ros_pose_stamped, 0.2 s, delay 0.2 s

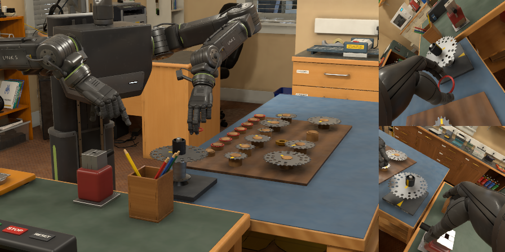R 502 -298 208, -11 28 -95, 92 38 0, 59, tips 12 -11 103, 13 86 105, 5 37 62, -8 34 55, -18 32 50. L 478 -1 127, 0 1 -100, -59 81 1, 38, tips 13 -13 105, 20 -64 106, 5 -64 105, -8 -34 55, -18 -33 49. Base. Camera 1635 -1079 557, -71 65 -26, 67 74 -1
right_pose: {position: {x: 0.5016, y: -0.2982, z: 0.2078}, orientation: {x: -0.548, y: -0.823, z: -0.084, w: 0.126}}
right_gripper: {position: 0.0594}
right_thumb: {thumb_x: 0.0123, thumb_y: -0.0107, thumb_z: 0.1031}
right_index: {index_x: 0.0131, index_y: 0.0861, index_z: 0.1048}
right_middle: {middle_x: 0.0052, middle_y: 0.0365, middle_z: 0.0620}
right_ring: {ring_x: -0.0083, ring_y: 0.0339, ring_z: 0.0553}
right_little: {little_x: -0.0180, little_y: 0.0324, little_z: 0.0504}
left_pose: {position: {x: 0.4783, y: -0.0007, z: 0.1269}, orientation: {x: 0.310, y: -0.951, z: -0.006, w: 0.001}}
left_gripper: {position: 0.0380}
left_thumb: {thumb_x: 0.0132, thumb_y: -0.0132, thumb_z: 0.1048}
left_index: {index_x: 0.0201, index_y: -0.0637, index_z: 0.1057}
left_middle: {middle_x: 0.0051, middle_y: -0.0639, middle_z: 0.1054}
left_ring: {ring_x: -0.0082, ring_y: -0.0338, ring_z: 0.0545}
left_little: {little_x: -0.0183, little_y: -0.0332, little_z: 0.0493}
base: {forward: 0.0000, left: 0.0000, turn_left: 0.000}

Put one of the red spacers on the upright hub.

right_pose: {position: {x: 0.5015, y: -0.2986, z: 0.2076}, orientation: {x: -0.548, y: -0.823, z: -0.085, w: 0.126}}
right_thumb: {thumb_x: 0.0124, thumb_y: -0.0108, thumb_z: 0.1033}
right_index: {index_x: 0.0126, index_y: 0.0889, index_z: 0.1036}
right_ring: {ring_x: -0.0084, ring_y: 0.0344, ring_z: 0.0553}
right_little: {little_x: -0.0178, little_y: 0.0324, little_z: 0.0505}
left_pose: {position: {x: 0.5264, y: -0.0874, z: 0.1707}, orientation: {x: 0.446, y: -0.895, z: -0.004, w: -0.001}}
left_gripper: {position: 0.0350}
left_thumb: {thumb_x: 0.0127, thumb_y: -0.0151, thumb_z: 0.1046}
left_index: {index_x: 0.0197, index_y: -0.0624, index_z: 0.1054}
left_middle: {middle_x: 0.0051, middle_y: -0.0636, middle_z: 0.1053}
left_ring: {ring_x: -0.0082, ring_y: -0.0338, ring_z: 0.0549}
left_little: {little_x: -0.0181, little_y: -0.0333, little_z: 0.0492}
base: {forward: -0.0001, left: -0.0001, turn_left: -0.001}
